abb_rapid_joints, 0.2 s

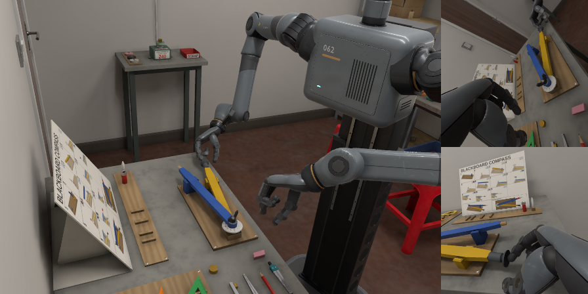R joints -48 79 -28 107 59 32 52, 256 -409 37, 32 67 -67, 90 -44 -1, 15, tips 16 25 123, 25 68 125, 6 44 75, -13 40 67. L joints 39 73 -71 134 37 -28 -5, 465 73 198, 42 -5 -91, -10 99 -10, 14, tips 17 -25 124, 25 -68 125, 6 -43 74, -13 -40 66. Torso joints 753. Camera 1057 527 791, -59 -64 -49, -76 65 6
T_ROB_R: MoveAbsJ [-48.1,78.6,-28.1,107.5,59.4,32.4,52.2], vmax, fine, tool0;
T_ROB_R: g_MoveTo 14.8;
T_ROB_R: Set_thumb [16.3,24.5,123.5];
T_ROB_R: Set_index [25.4,67.8,124.9];
T_ROB_R: Set_middle [5.6,43.9,74.8];
T_ROB_R: Set_ring [-13.1,40.3,66.7];
T_ROB_L: MoveAbsJ [39.5,73.3,-71.1,133.6,37.1,-28.2,-4.5], vmax, fine, tool0;
T_ROB_L: g_MoveTo 14.1;
T_ROB_L: Set_thumb [16.7,-24.9,123.7];
T_ROB_L: Set_index [25.4,-67.7,125.1];
T_ROB_L: Set_middle [5.6,-43.4,74.5];
T_ROB_L: Set_ring [-13.1,-40.4,66.4];
Set_torso [753.2];

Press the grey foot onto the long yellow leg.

T_ROB_R: MoveAbsJ [-48.2,78.0,-27.4,108.4,59.9,31.2,51.0], vmax, fine, tool0;
T_ROB_R: g_MoveTo 15.0;
T_ROB_R: Set_thumb [16.4,25.2,123.4];
T_ROB_R: Set_index [24.9,67.7,125.1];
T_ROB_R: Set_middle [5.6,44.3,74.6];
T_ROB_R: Set_ring [-13.3,40.2,66.8];
T_ROB_L: MoveAbsJ [39.6,73.4,-71.1,133.5,37.4,-27.9,-4.7], vmax, fine, tool0;
T_ROB_L: g_MoveTo 14.0;
T_ROB_L: Set_thumb [17.0,-24.9,123.7];
T_ROB_L: Set_index [25.4,-68.3,124.9];
T_ROB_L: Set_middle [5.6,-43.6,73.8];
T_ROB_L: Set_ring [-13.3,-40.5,65.8];
